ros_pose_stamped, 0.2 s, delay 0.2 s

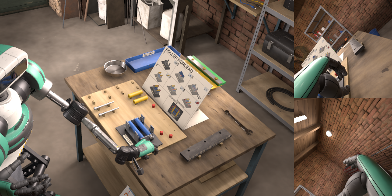R 317 -368 574, 64 76 12, 75 -65 11, 96, tips 15 -12 123, 21 106 124, 4 106 125, -13 107 122, -28 104 102. L 638 164 65, 20 43 -88, -69 -58 -44, 24, tips 15 -27 125, 24 -66 126, 7 -67 126, -10 -41 66, -21 -40 60. Base. Camera 645 -966 1417, -4 75 -66, 99 12 8
right_pose: {position: {x: 0.3172, y: -0.3681, z: 0.5742}, orientation: {x: -0.584, y: -0.313, z: -0.696, w: 0.276}}
right_gripper: {position: 0.0960}
right_thumb: {thumb_x: 0.0149, thumb_y: -0.0120, thumb_z: 0.1231}
right_index: {index_x: 0.0211, index_y: 0.1056, index_z: 0.1242}
right_middle: {middle_x: 0.0039, middle_y: 0.1063, middle_z: 0.1253}
right_ring: {ring_x: -0.0125, ring_y: 0.1067, ring_z: 0.1216}
right_little: {little_x: -0.0282, little_y: 0.1044, little_z: 0.1022}
left_pose: {position: {x: 0.6382, y: 0.1635, z: 0.0651}, orientation: {x: -0.888, y: 0.388, z: -0.008, w: 0.244}}
left_gripper: {position: 0.0240}
left_thumb: {thumb_x: 0.0145, thumb_y: -0.0274, thumb_z: 0.1248}
left_index: {index_x: 0.0235, index_y: -0.0662, index_z: 0.1256}
left_middle: {middle_x: 0.0068, middle_y: -0.0667, middle_z: 0.1255}
left_ring: {ring_x: -0.0097, ring_y: -0.0407, ring_z: 0.0663}
left_little: {little_x: -0.0210, little_y: -0.0395, little_z: 0.0596}
base: {forward: 0.0000, left: 0.0000, turn_left: 0.000}

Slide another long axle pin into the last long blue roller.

right_pose: {position: {x: 0.3169, y: -0.3677, z: 0.5744}, orientation: {x: -0.584, y: -0.313, z: -0.696, w: 0.276}}
left_pose: {position: {x: 0.6096, y: 0.1981, z: 0.0652}, orientation: {x: -0.889, y: 0.388, z: -0.003, w: 0.244}}
left_gripper: {position: 0.0244}
left_thumb: {thumb_x: 0.0146, thumb_y: -0.0268, thumb_z: 0.1248}
left_index: {index_x: 0.0235, index_y: -0.0669, index_z: 0.1256}
left_middle: {middle_x: 0.0058, middle_y: -0.0667, middle_z: 0.1255}
left_little: {little_x: -0.0212, little_y: -0.0396, little_z: 0.0593}
base: {forward: -0.0001, left: -0.0001, turn_left: 0.000}
